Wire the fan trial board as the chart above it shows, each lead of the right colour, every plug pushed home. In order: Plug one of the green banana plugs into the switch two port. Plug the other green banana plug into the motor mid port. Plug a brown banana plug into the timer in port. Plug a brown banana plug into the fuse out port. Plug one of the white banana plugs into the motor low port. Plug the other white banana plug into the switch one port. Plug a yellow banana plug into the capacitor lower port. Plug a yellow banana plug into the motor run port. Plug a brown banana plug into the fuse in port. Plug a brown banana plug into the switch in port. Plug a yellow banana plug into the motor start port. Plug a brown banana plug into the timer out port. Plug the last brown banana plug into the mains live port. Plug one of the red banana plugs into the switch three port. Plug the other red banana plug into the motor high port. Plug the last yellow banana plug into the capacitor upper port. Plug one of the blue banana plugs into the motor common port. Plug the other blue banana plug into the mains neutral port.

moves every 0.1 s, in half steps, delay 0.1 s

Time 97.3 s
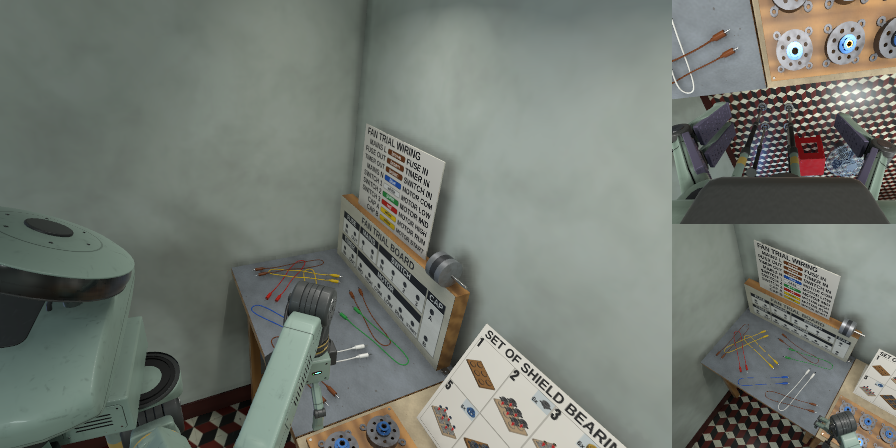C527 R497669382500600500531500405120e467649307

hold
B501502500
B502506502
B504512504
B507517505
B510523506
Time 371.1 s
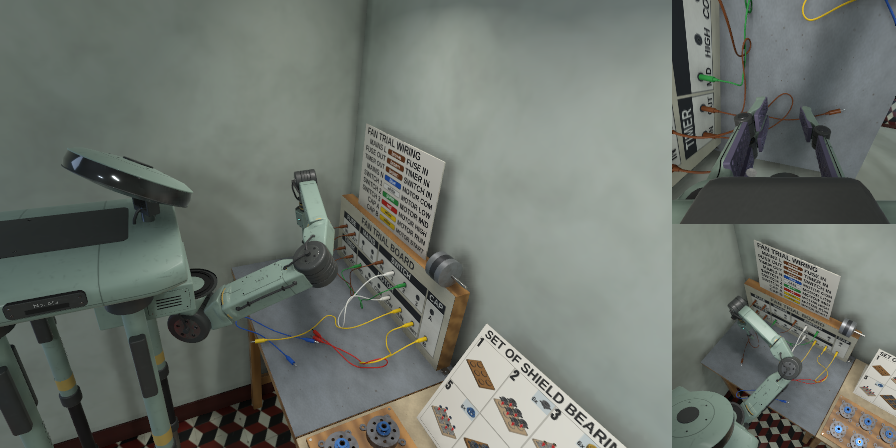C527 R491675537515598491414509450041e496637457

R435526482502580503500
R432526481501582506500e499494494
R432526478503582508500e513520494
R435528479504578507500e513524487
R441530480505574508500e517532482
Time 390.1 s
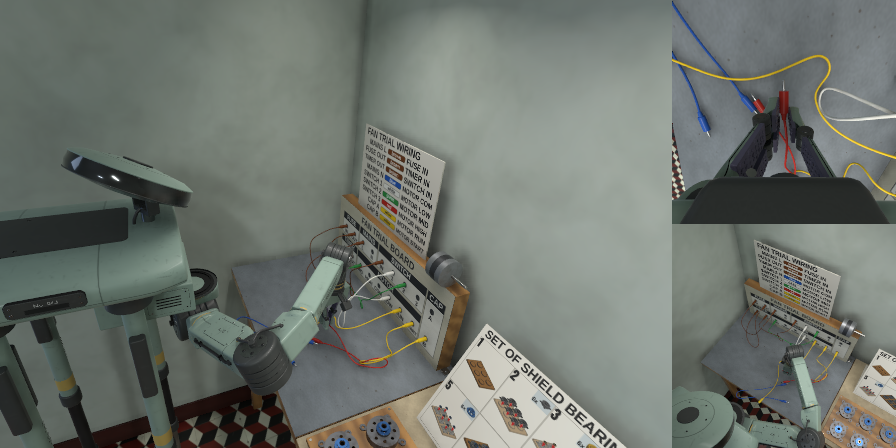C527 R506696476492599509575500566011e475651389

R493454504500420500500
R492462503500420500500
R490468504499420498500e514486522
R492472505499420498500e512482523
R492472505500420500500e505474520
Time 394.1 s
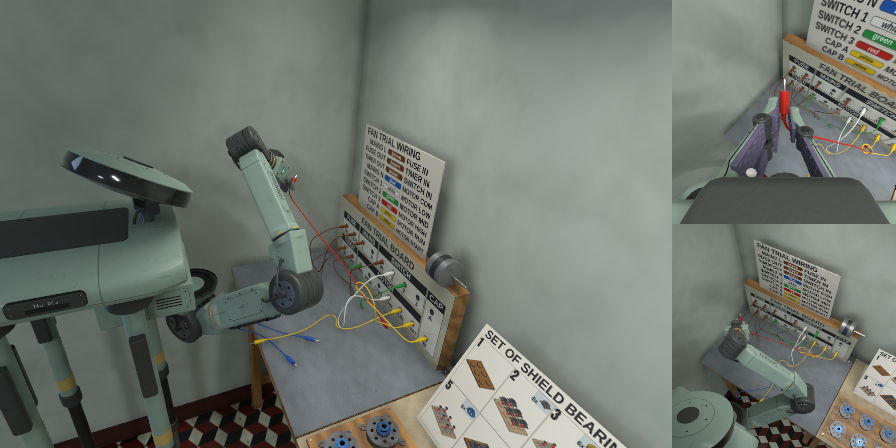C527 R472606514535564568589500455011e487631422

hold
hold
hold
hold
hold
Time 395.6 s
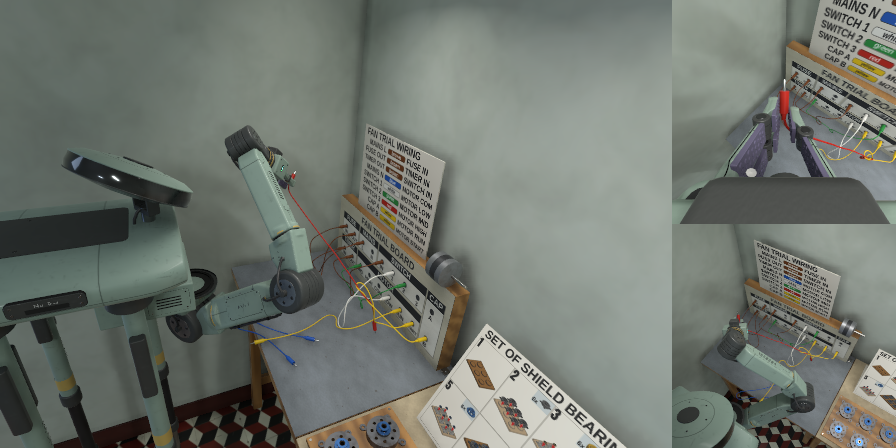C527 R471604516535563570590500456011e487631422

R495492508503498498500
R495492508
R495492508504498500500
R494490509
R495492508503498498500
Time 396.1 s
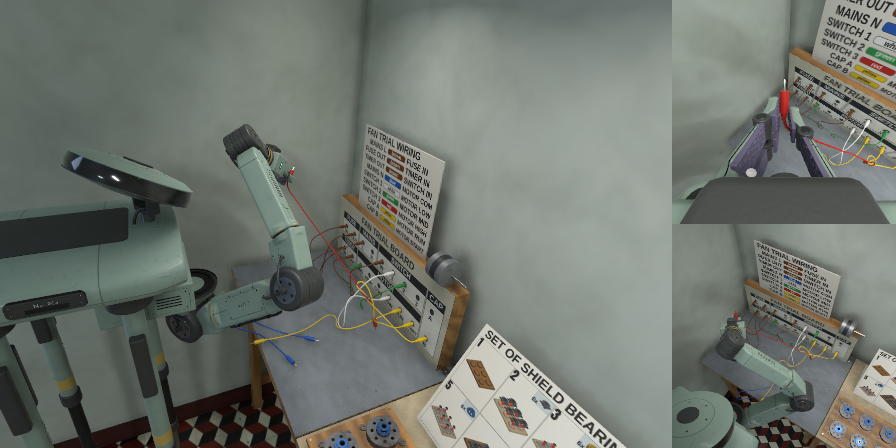C527 R470602518534560572590500457011e487630424

R495492508503498498500
R495492508
R494490509502498499500
R494492509503498498500
R495492508504498500500
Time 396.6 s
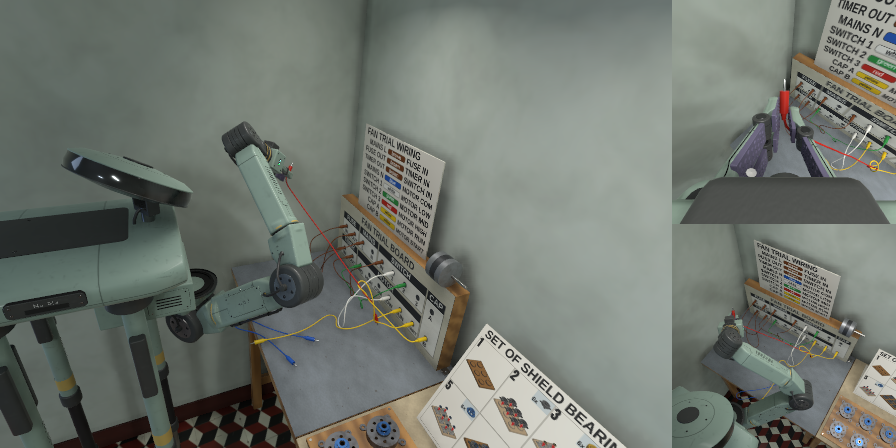C527 R468600520534558574591500459011e487629425

R495492508504498500500
R496492509
R495492508503498498500
R495492508
R495492508503498498500
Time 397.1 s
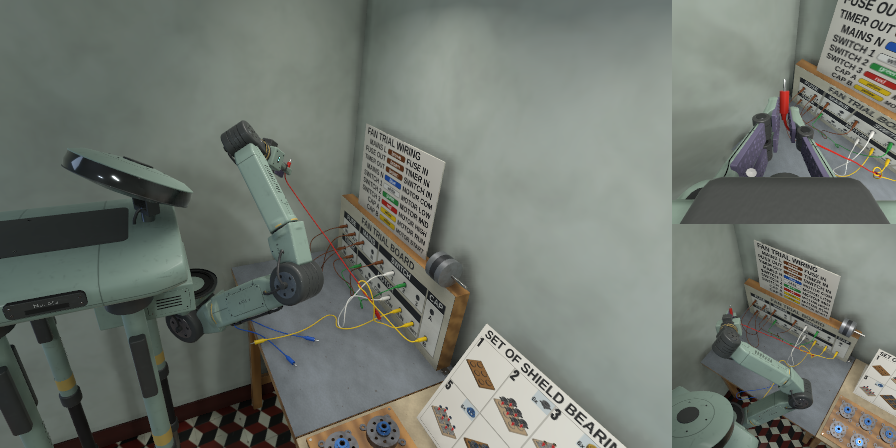C527 R467598522533555576592500460011e487629426

R495492510503498498500
R494492509
R495492508503498501500
R495492508504498500500
R495492508503498498500
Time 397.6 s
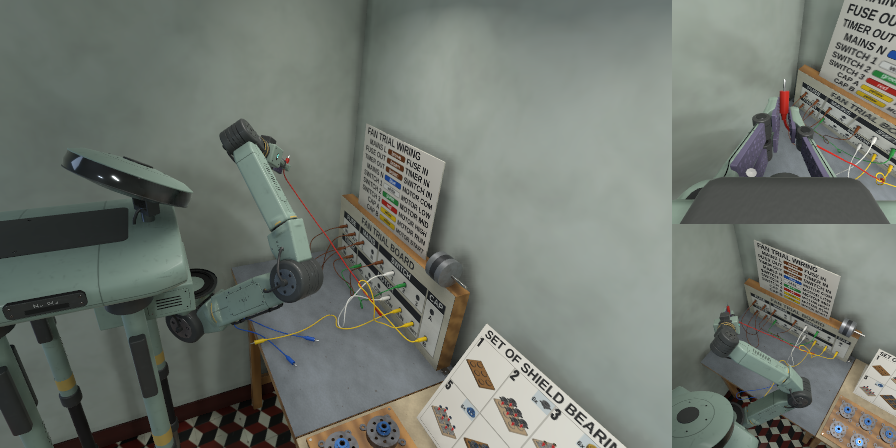C527 R466596524533553578592500461011e486628427

R494492509503498498500
R494490509504498500500
R495492508504498500500
R495492508
R495492508503498498500
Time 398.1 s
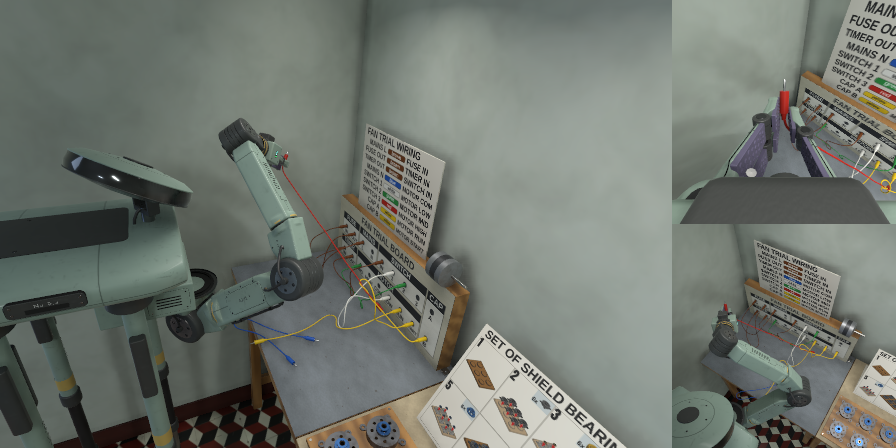C527 R465594527532550580593500463011e486627429

R495490508
R495492508503498498500
R494492509504498500500
R494492509
R495490508502498499500
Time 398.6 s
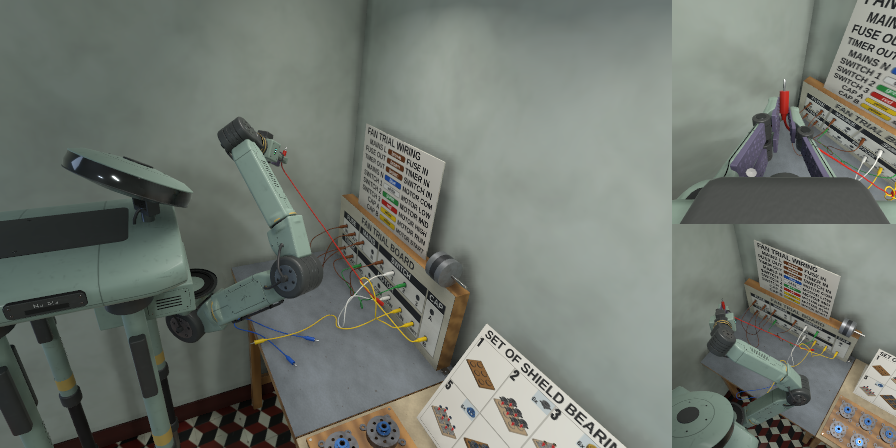C527 R464591529531548582593500464011e486626430

R495492508503498498500
R495492508504498500500
R495492508504498500500
R494492509503498498500
R494492509503498498500
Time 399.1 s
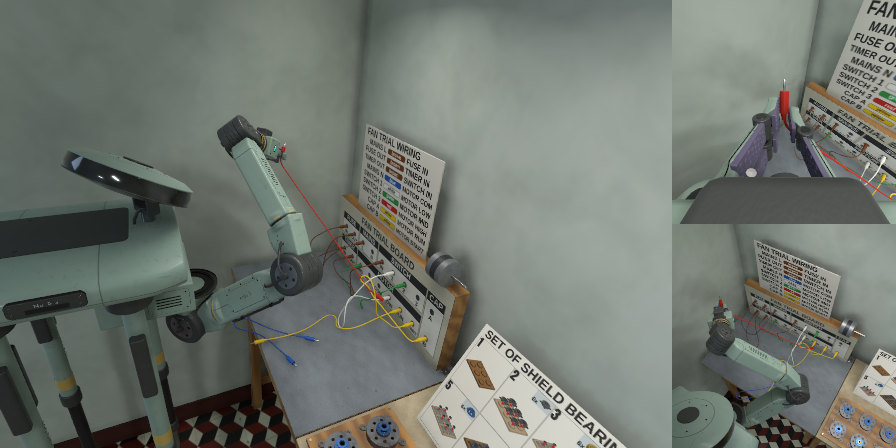C527 R463590531530545584594500466011e486626431

R494492509
R495490508503498501500
R494490509504496500500
R495492510e507504515
R496492509503498498500e507504519
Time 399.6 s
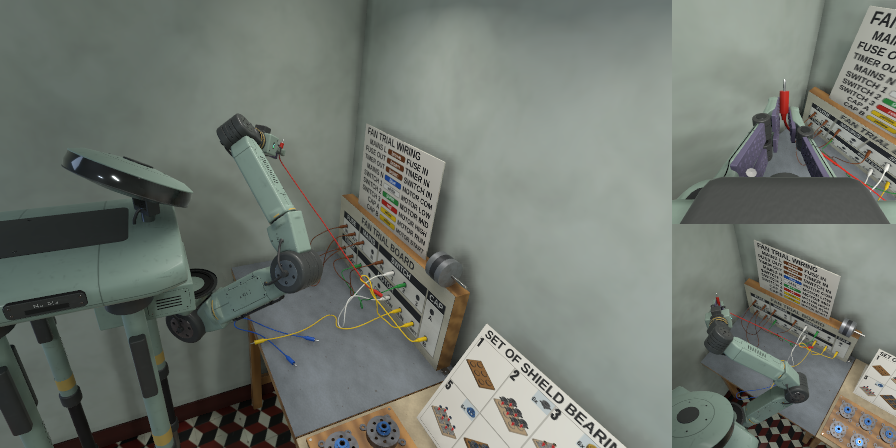C527 R461587533529543586595500468011e486625433

R495492508e506502517
R494492506504498500500e505502516
R494490509504498500500e505502516
R495492510504498500500e505502516
R494492509e504500514
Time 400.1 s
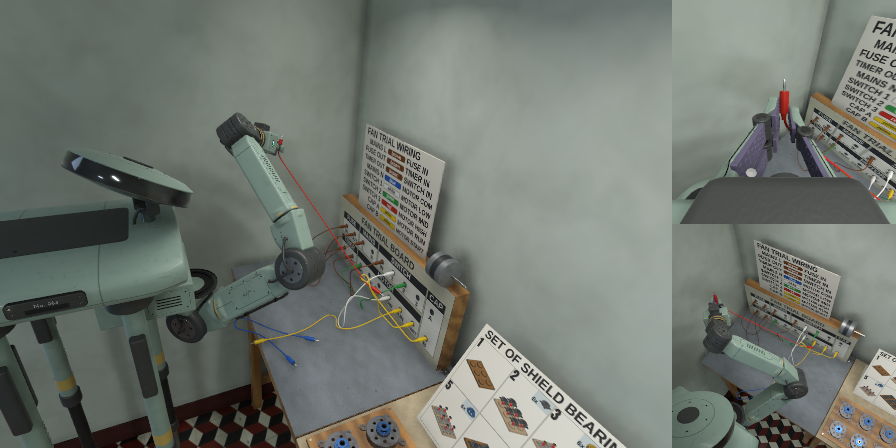C527 R460585535528540587595500469011e488626438

R495492508503498498500
R495490508503498498500
R494492509504498500500
R494492509504498500500
R494492509504498500500e501502513
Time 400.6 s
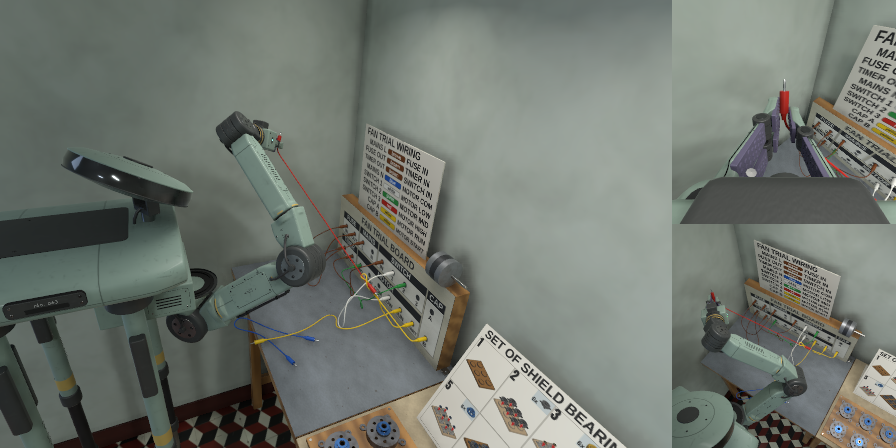C527 R459583537527537589596500471011e488625439

R494490509e504502518
R494490509503498498500e504502518
R494492509503498498500e505502516
R495492508504498500500e503504517
R496492509504498500500e503502517
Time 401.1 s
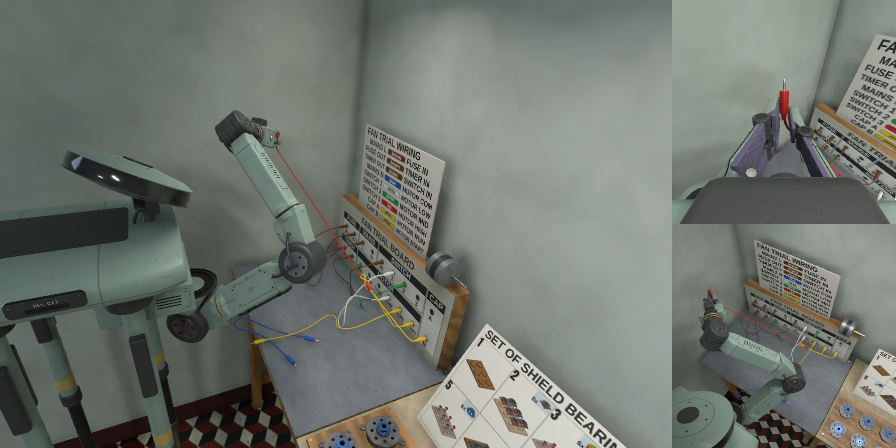C527 R458581540526534590596500472011e489626444

R496492509e501502513
R494492509504498500500
R494490509
R494490509504498500500
R494492509
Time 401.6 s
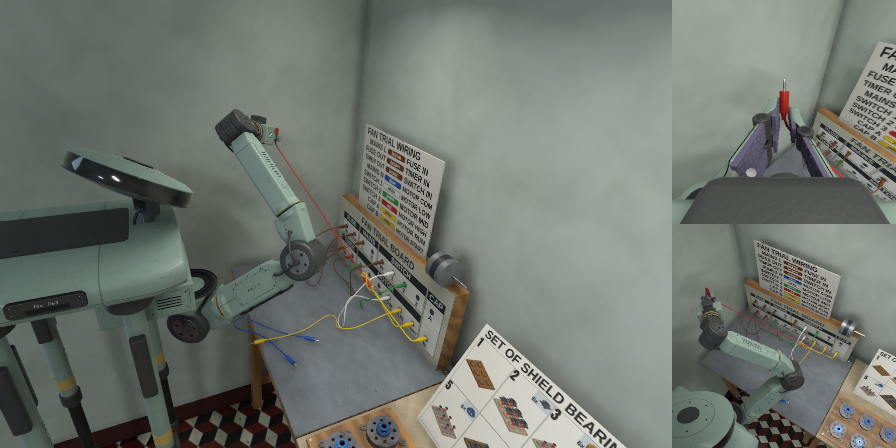C527 R457579541525532591596500473011e489626446

R494492509503496498500e504502514
R496492509e504504518
R496492509504498500500e503504517
R494492509e502502515
R493492507504498500500e502502518
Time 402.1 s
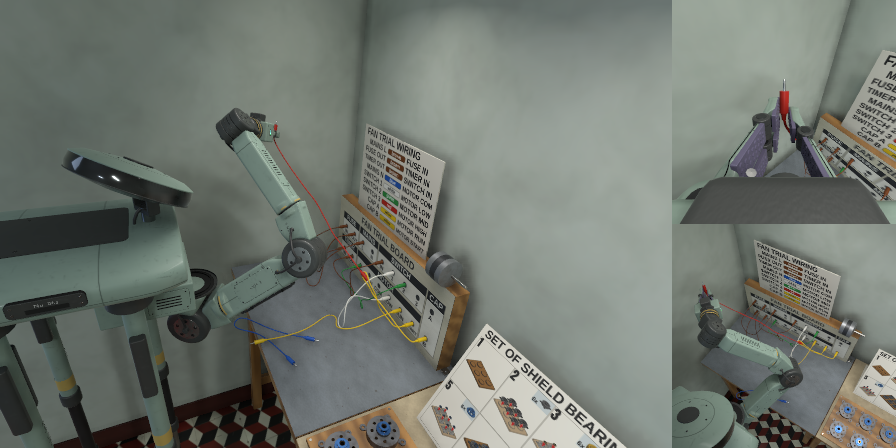C527 R456577544524529593597500475011e489626449

R497492507e502504518
R498492508503498498500e501502516
R496492509503498498500
R496494509
R497494507503498501500
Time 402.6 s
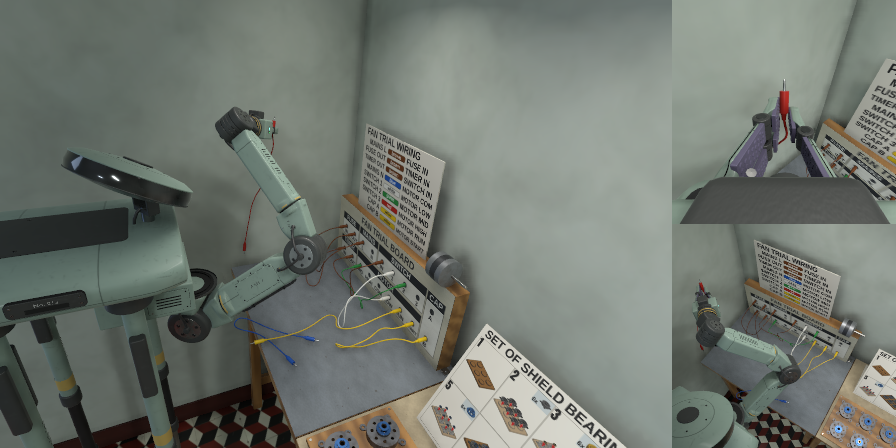C527 R454575546522526594597500477011e490627453

R495492508504498500500
R496492505
hold
hold
hold
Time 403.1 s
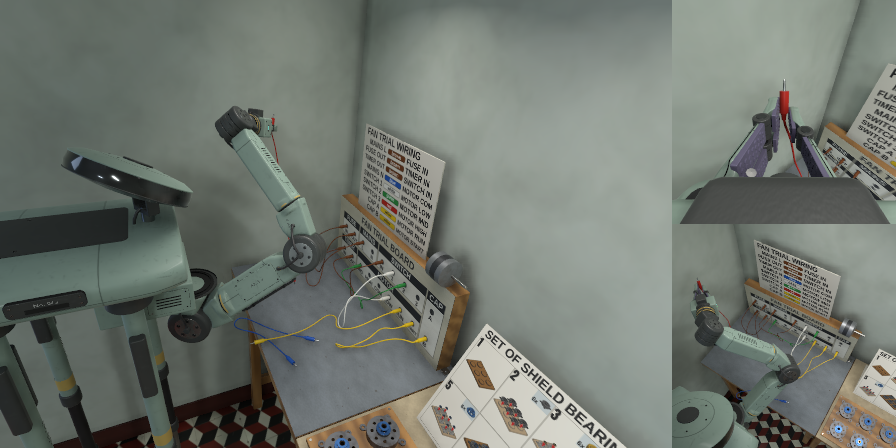C527 R454573547522524595597500478011e489626454

hold
hold
hold
hold
hold
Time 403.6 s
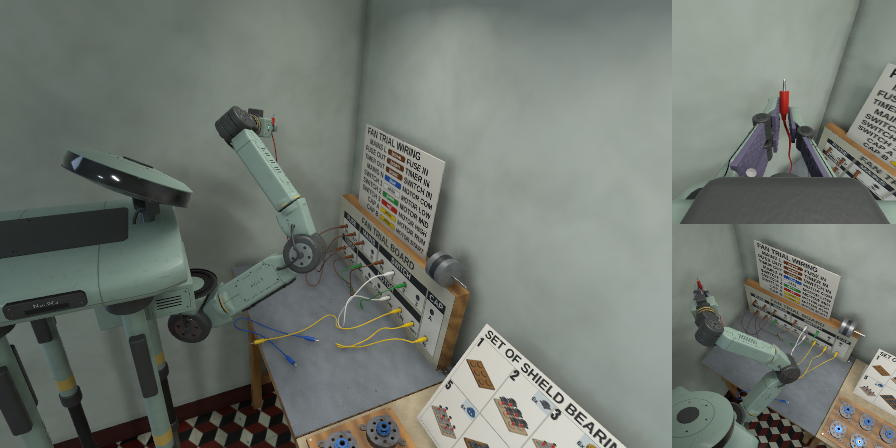C527 R454574547522524595597500478011e489626454

hold
hold
hold
hold
hold
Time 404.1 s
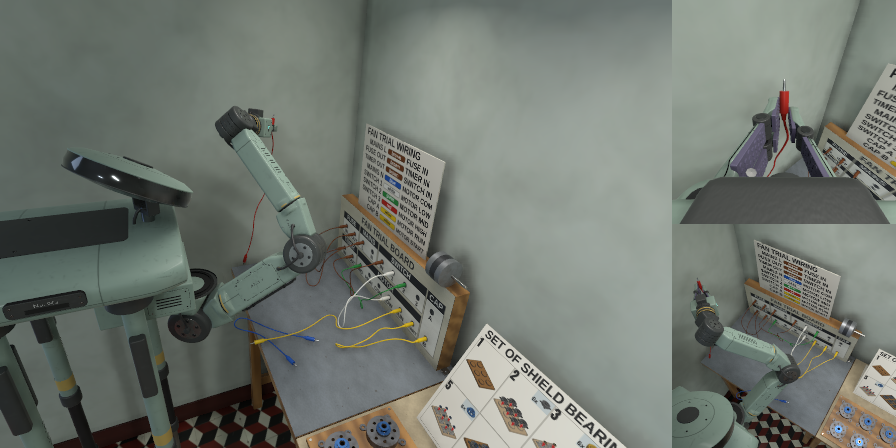C527 R454574547522524595597500478011e489626454

hold
hold
hold
hold
hold
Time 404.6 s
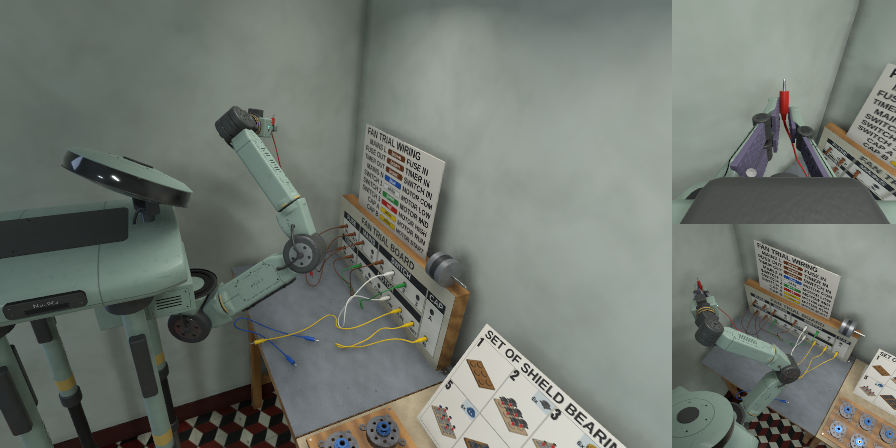C527 R454574547522524595597500478011e489626454

hold
hold
hold
hold
hold
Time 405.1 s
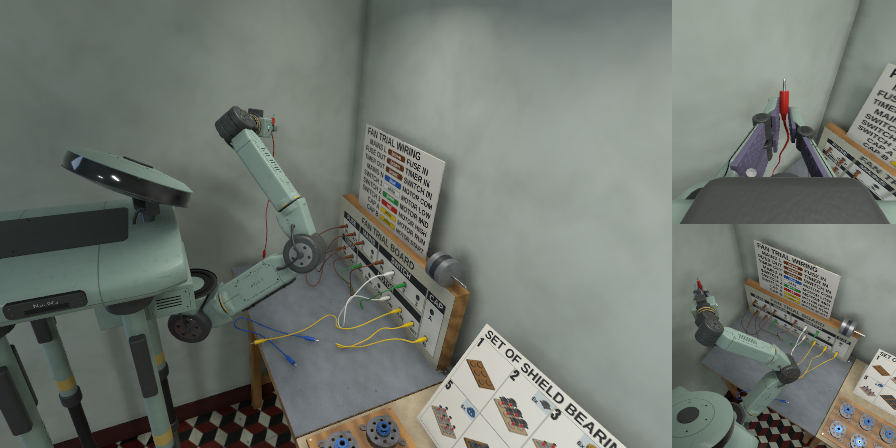C527 R454574547522524595597500478011e489626454

hold
hold
hold
hold
hold
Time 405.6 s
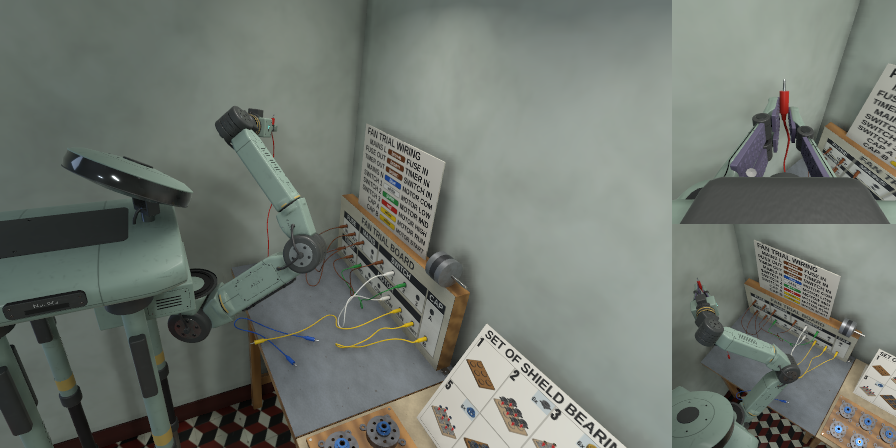C527 R454574547522524595597500478011e489626454

hold
hold
hold
hold
hold
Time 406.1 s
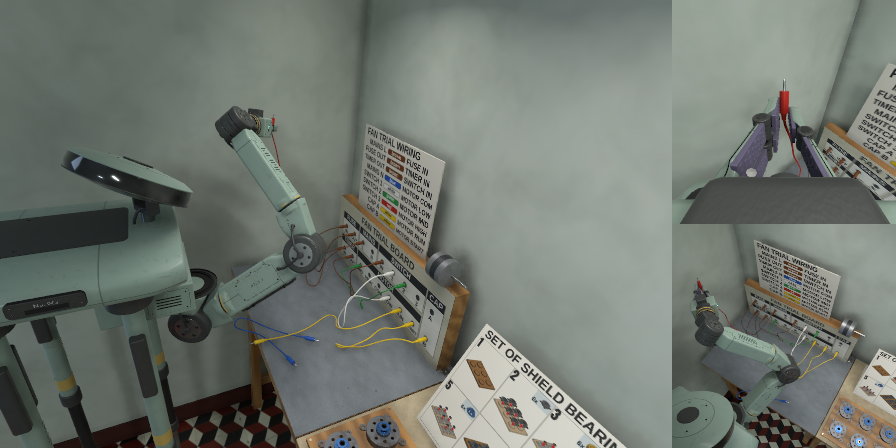C527 R454574547522524595597500478011e489626454

hold
hold
hold
hold
hold
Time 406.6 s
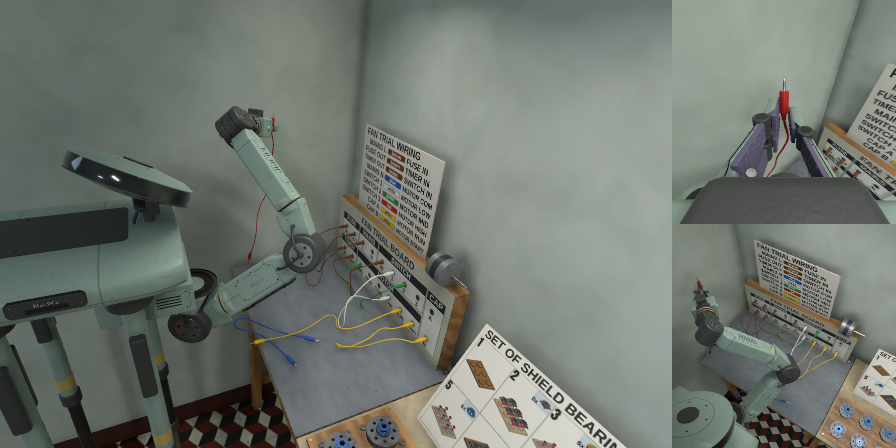C527 R454574547522524595597500478011e489626454

R500498500
R502484496
R506472487498502501500
R515484456496508500500
R525510423496514500500e504506457
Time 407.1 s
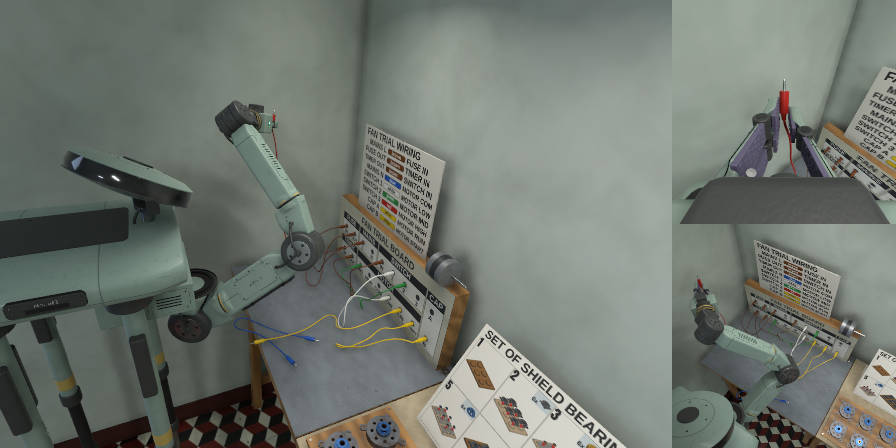C527 R455570543524526594597500475011e488624452

R537538404492518503500e517526444
R543558398489518505500e519534436
R550564396487520506500e517538428
R558562393484522508500e504532404
R568558397479522508500e482524377
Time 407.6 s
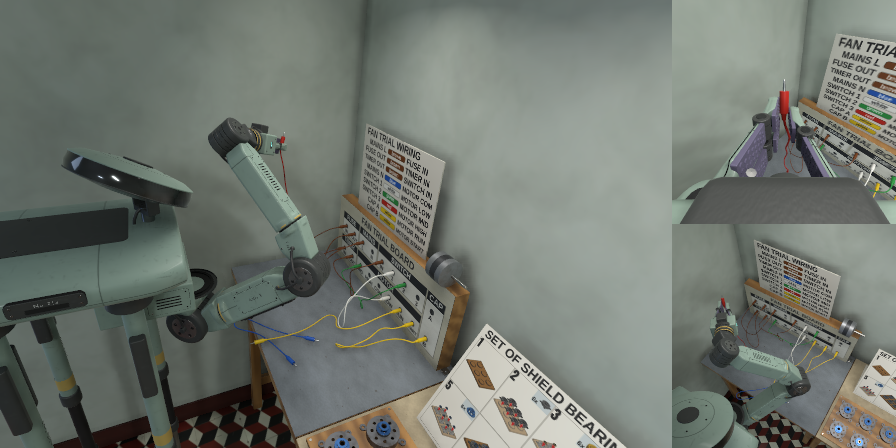C527 R467583516538534586591501459011e492633433

R570554400478522509500e465520369
R575556401477522512500e460522383
R577556412476522515500e456518400
R583564418473524517500e452514412
R586568426471526518500e450508427
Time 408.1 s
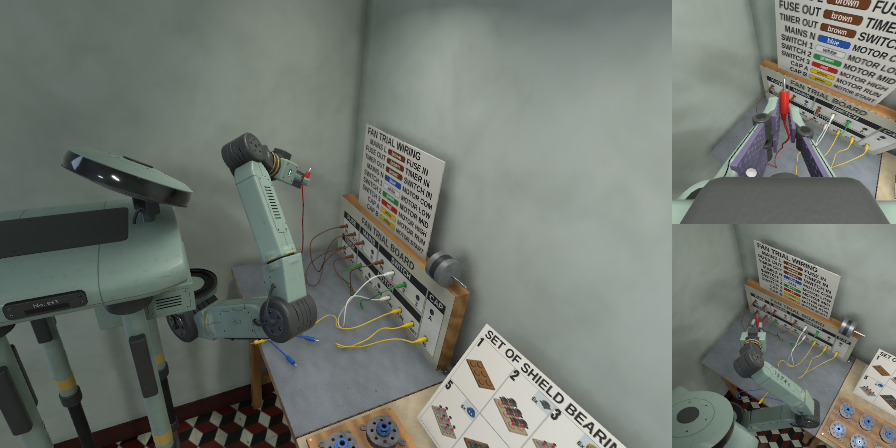C527 R487599492549556567581500442011e481638404

R586574434470526521500e463504452
R589578442467526523500e459492460
R590582448466526526500e467486473
R590584451468528527500
R591586457469528529500
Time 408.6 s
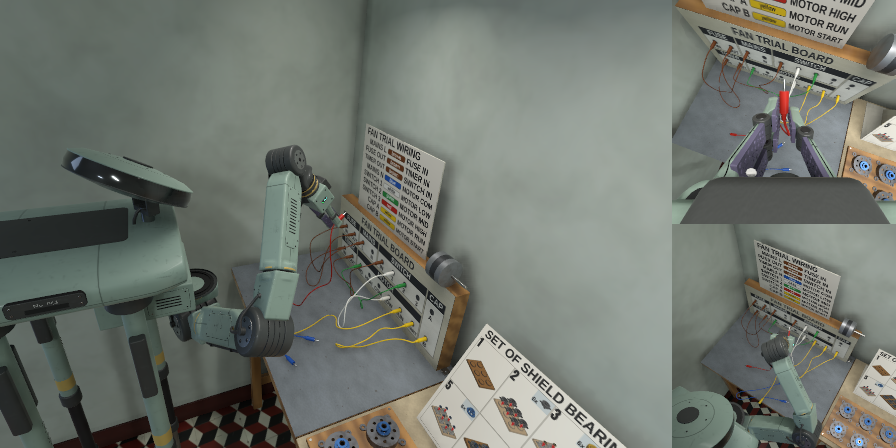C527 R508618477546579540568498426011e473638395

R594590462470528531500
R595592464471526530500
R594592470473524529500
R593594475477524528500
R594598484481522526500
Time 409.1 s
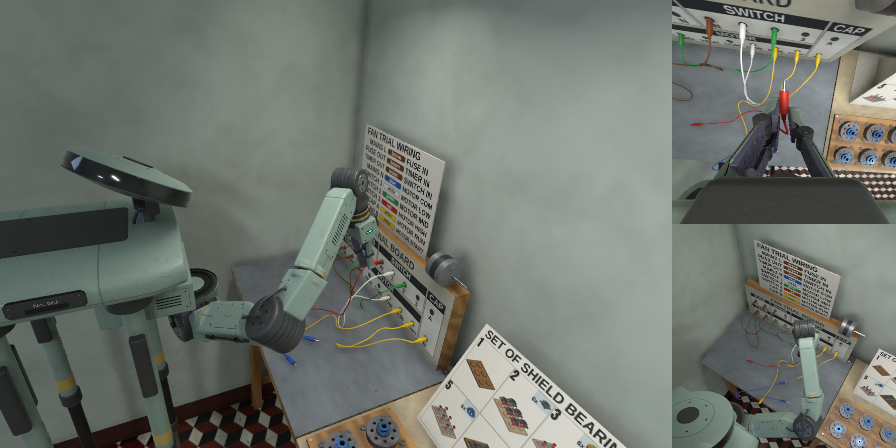C527 R536645467523597506548494412011e480638403

R588598502486514516500
R582594518493508507500
R568580526
R555564524
R540544520
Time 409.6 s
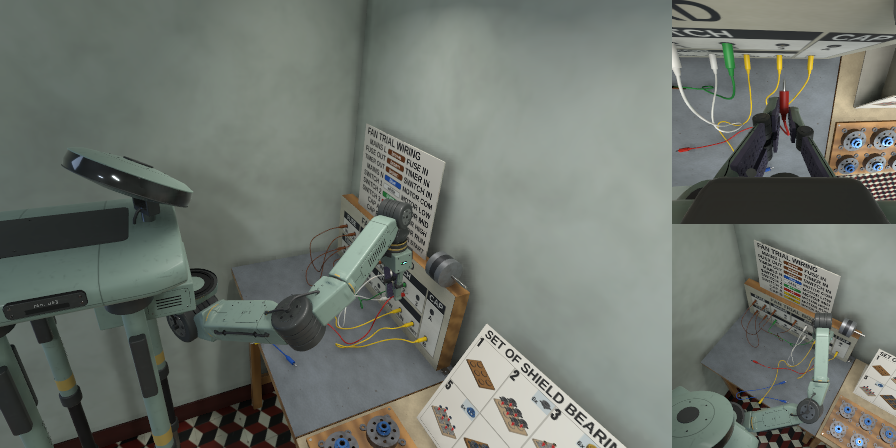C527 R554666469514599498542492410011e489645411

R527528516
R514512510
hold
hold
hold
